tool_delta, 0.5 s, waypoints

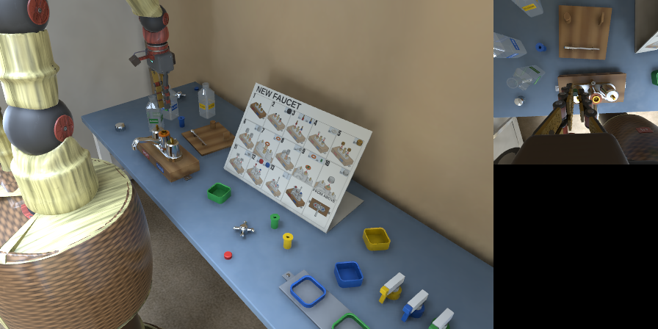R -272 624 1213, 0 100 1, 61 1 -80, 8. Base. Camera 809, 0 59 81, 100 0 0

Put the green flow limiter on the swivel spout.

R457556528499499500492 B500499500
